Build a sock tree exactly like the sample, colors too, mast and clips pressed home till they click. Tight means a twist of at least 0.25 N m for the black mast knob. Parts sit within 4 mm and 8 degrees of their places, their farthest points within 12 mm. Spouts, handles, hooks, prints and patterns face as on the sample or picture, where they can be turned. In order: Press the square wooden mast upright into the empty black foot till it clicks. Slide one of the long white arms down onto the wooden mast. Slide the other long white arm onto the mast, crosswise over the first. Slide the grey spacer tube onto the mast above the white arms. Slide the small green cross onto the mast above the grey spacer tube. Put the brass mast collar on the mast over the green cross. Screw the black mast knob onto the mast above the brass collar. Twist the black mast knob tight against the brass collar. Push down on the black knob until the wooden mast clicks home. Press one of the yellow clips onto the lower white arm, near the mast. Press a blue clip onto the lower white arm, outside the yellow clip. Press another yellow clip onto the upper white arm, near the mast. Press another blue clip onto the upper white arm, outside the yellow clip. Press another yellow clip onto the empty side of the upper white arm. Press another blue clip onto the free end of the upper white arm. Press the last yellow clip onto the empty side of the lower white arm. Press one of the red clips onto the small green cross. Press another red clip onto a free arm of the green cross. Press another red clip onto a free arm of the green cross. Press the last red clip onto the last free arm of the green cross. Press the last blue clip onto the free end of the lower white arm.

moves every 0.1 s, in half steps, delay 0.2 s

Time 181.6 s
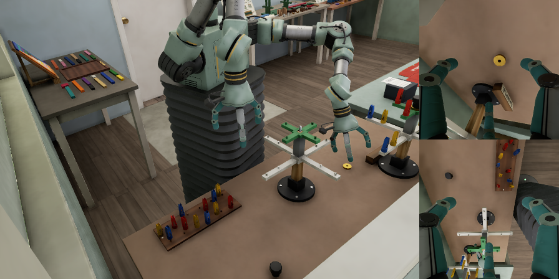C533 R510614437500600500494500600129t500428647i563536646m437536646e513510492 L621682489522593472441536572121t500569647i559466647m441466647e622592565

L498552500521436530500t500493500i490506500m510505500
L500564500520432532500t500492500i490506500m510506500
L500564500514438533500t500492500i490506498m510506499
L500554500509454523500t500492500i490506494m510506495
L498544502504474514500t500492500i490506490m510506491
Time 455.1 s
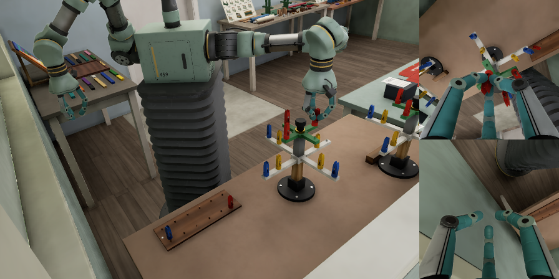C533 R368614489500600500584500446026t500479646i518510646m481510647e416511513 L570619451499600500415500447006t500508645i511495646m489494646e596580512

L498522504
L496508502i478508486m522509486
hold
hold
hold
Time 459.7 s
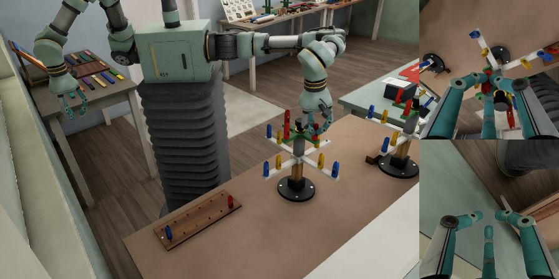C533 R368614489500600500584500446026t500479646i518510646m481510647e417511513 L570631450509600504417510445006t500508645i511494646m489493646e596582511

L500530504
L502530504t500489493i480511487m519512487
hold
hold
hold
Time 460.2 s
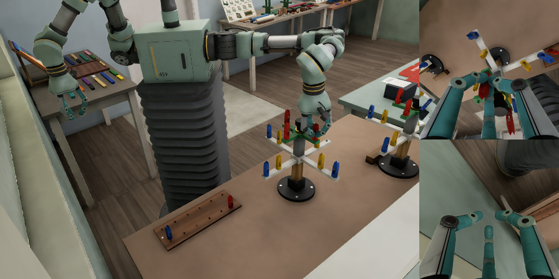C533 R368615489500600500584500446026t500479646i518510646m481510647e417511513 L569633450509600503417510445003t500506643i511496645m490495644e596582511

hold
L503524506
L503528506
L503530506
L505532506
hold
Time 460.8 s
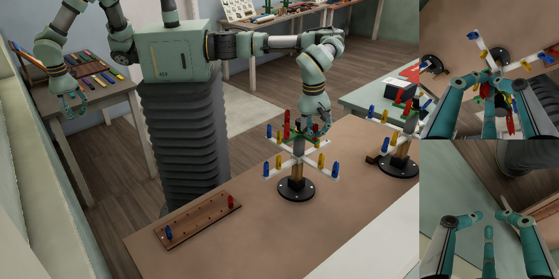C533 R368615489500600500584500446026t500479646i518510646m481510647e417511513 L569633450509600503417510445003t500506643i511497644m490496644e596582511

hold
hold
L505520506
L505510506
L505500506
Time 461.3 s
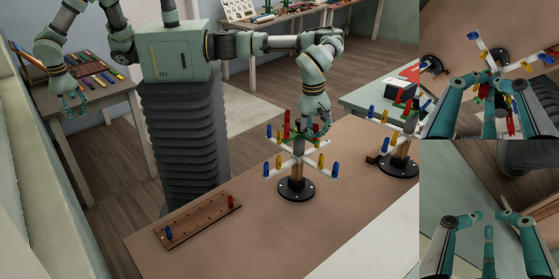C533 R368615489500600500584500446026t500479646i518510646m481510647e417511513 L569633450509600503417509445003t500505643i511497644m490496643e596583510

L503492506
L503492506
hold
L501494506
hold
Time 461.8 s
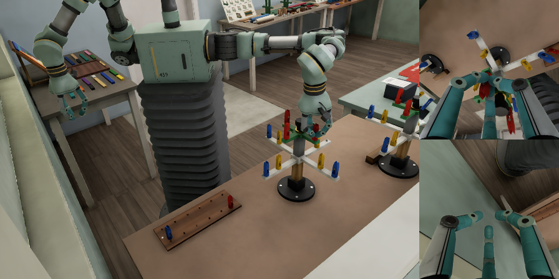C533 R368614488500600500584500446026t500479646i518510646m481510647e417511513 L570633450509600504417510445003t500506644i511498645m489497644e596582511

hold
Lt500491495i484506491m515506491
L500494504t500497499i495502498m505502498
L500492504t500501500i501500500m499500500
L500488504t500502500i502499500m498499500
L500472504t500503499i502498499m498498499
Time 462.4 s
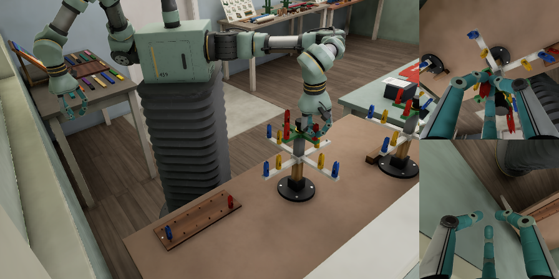C533 R368614488500600500584500446026t500479646i518510646m481510647e417510513 L570632450509600504417510445005t500508645i512498645m489496645e596582511

L498454502500502500500t500503499i503497500m497497500
L490442499500512500500t500515501i510491501m489492501
L479444492502526500500t500517501i509492501
L462458482504542502500t500512502i506493501m493494501
L445476472504556502500
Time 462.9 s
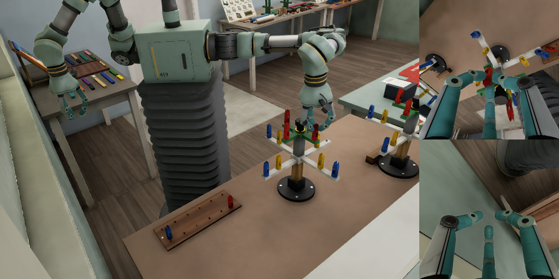C533 R368614489500600500584500446026t500479646i518510646m481510647e417511513 L569625450509600504415510448024t500519645i519492646m482492645e595581510

L428500464506568503500m499498501
L417516457506580503500i501499500
L410530456507588505500
L407538458505592508500e454494433
L406542466505594508500
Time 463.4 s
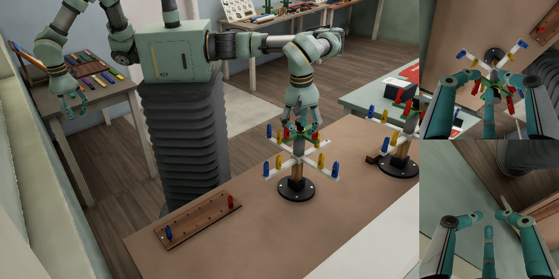C533 R368614488500600500584500446026t500479646i518510646m481510647e417511513 L556624443509600504401509493037t500527647i523487646m477487647e590578500

L403542475503594508500
L402540487503594508500
L401542497503592508500
L400542509503592508500
L402544519501592508500
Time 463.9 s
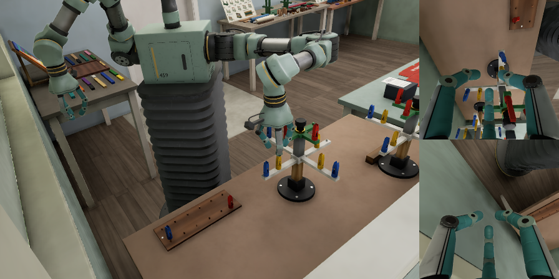C533 R368614488500600500584500446026t500479646i518510646m481510647e417511514 L534634436506600502424503564038t500527647i523487646m477487647e580578485

L407542529501590508500
L413540534501586506500
L423542535499582506500
L431546532499578506500
L441556529500574504500
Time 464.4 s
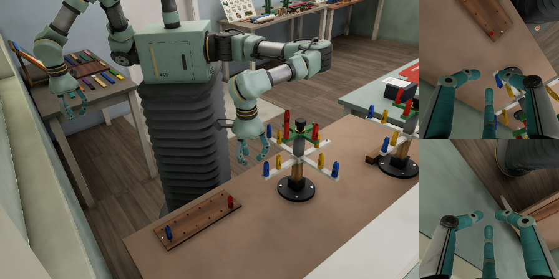C533 R368614488500600500584500446026t500479646i518510646m481510647e417511514 L514644440502600500480500598038t500527647i523487646m477487647e573581477

L447564526500572502500
L456574521500574500500
L462580518500576500500
L470588516500580500500
L475594513500578500500
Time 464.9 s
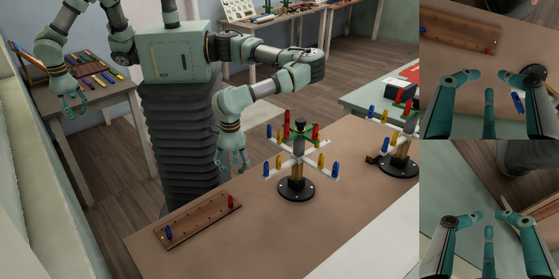C533 R368614488500600500584500446026t500479646i518510646m481510647e417511514 L504657444501600500530500596038t500527647i523487646m477487647e568585473

L481596510498564502500
L489592507500544502500e474538487
L494574505500524500500e479526488
L496552502
L498528502
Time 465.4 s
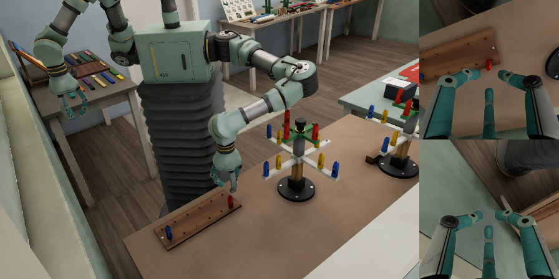C533 R368614488500600500584500446026t500479646i518510646m481510647e417511514 L499679446500600501571500570038t500527647i523487646m477487647e561595469

hold
hold
hold
hold
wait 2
L498516502t500495500i496502500m505503500
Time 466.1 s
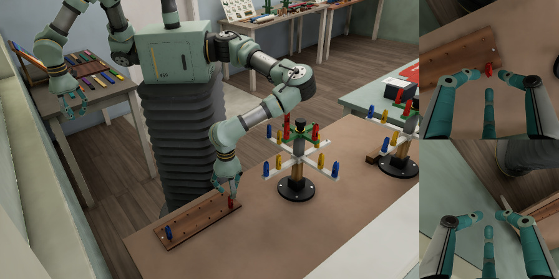C533 R368614489500600500584500446026t500479646i518510646m481510647e417511514 L499683446500600500572500569038t500527647i523487646m477487647e560596468

L498536502
L498550502t500495500i496502500
L500548502t500495500i496502500m505503500
L500538502t500495500i496502500m505503500
L498526502t500495500i496502500m505503500
L498512502t500495500i496502500m505503500
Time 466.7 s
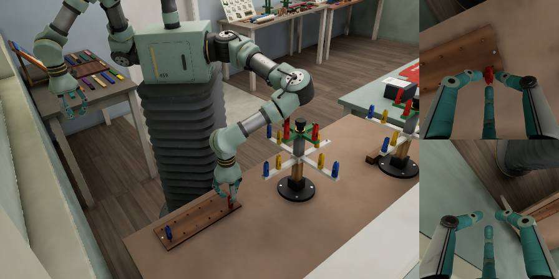C533 R368614488500600500584500446026t500479646i518510646m481510647e417511514 L499690446500600500572499569026t500521647i519489646m482490647e559600468

Lt500495500i496502500m505503500
Lt500495500i496502500m505503500
Lt500495500i496502500m505503499
Lt500497498i496502498m505503497
Lt500492495i488507493m513507492
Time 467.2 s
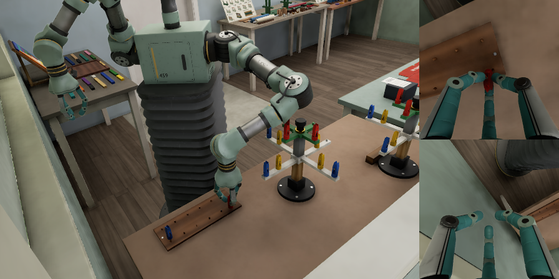C533 R368614489500600500584500446026t500479646i518510646m481510647e417511514 L499694446500600500572500569012t500513647i514492647m489494648e558603468

Lt500486491i481511487m520511486
Lt500485491i479512486m522512485
Lt500486492i480511487m521511486
Li480510487
hold
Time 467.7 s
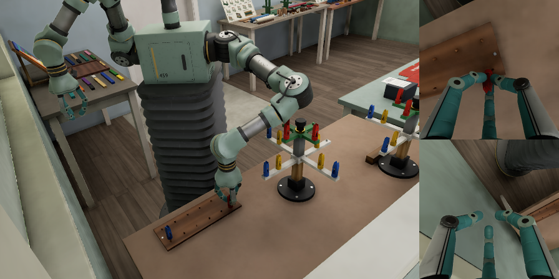C533 R368614488500600500584500446026t500479646i518510646m481510647e417511514 L499694446500600500572500569007t500510645i512494645m490495646e558603468

hold
L498468502
L500434502
L500390502498496502500
L503366506500486502500
L509352507500458500500
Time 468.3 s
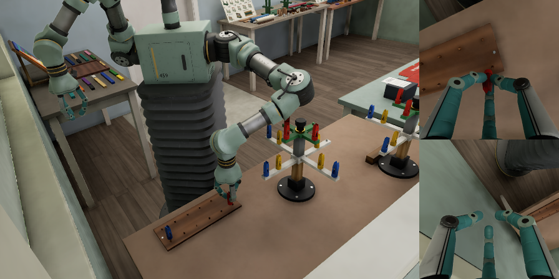C533 R368614488500600500584500446026t500479646i518510646m481510647e417511514 L499687446500600500572500569007t500510645i512494645m490495646e559600468

L513352509500430500500
L519354510500410500500
L523358511500404500500
L532362513502404500500t500487493i479509487m521509486
L538370516502408500500
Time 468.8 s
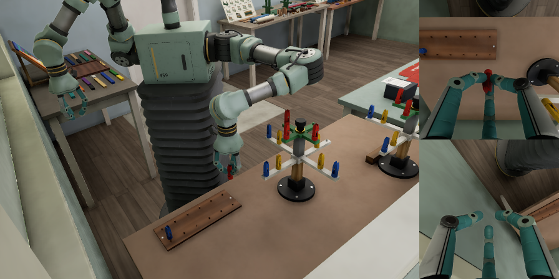C533 R368614489500600500584500446026t500479646i518510646m481510647e417511514 L503654447499600499531501595007t500510645i512494645m490495646e568583473

L544382517502412500500
L551394520500418500500
L557406524500422500500
L565416525500426498500
L574430528502428498500
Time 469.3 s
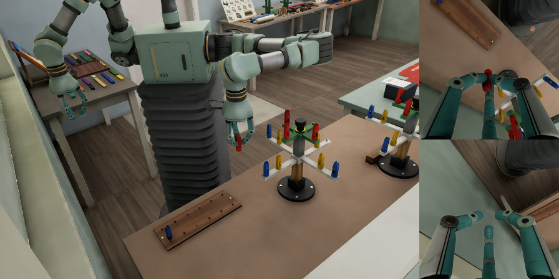C533 R368614488500600500584500446026t500479646i518510646m481510647e417511514 L513629451499600499467500594007t500510645i512493645m490495646e577573482

L582440531502428500500
L595452536500422500500
L607458538500416500500
L620462543500408498500
L626464544502406500500
